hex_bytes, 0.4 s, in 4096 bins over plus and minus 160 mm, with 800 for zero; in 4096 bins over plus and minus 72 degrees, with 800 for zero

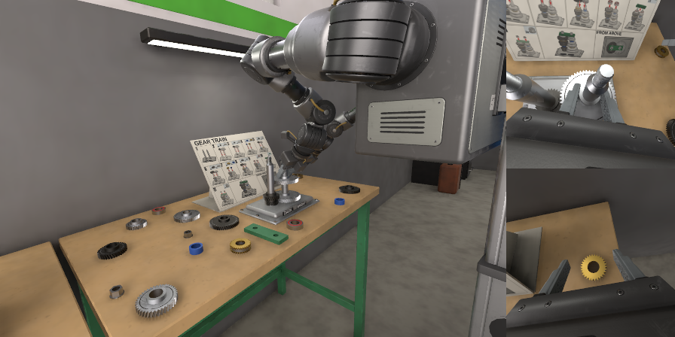R 223 296 1320, -53 71 46, 65 0 76, 80. L 106 234 927, -36 71 61, 87 0 50, 38. Base. Camera 358, -1 22 98, 100 6 0

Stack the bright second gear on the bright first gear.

80080080080080080046E6B97FD945800800800FFC800800800
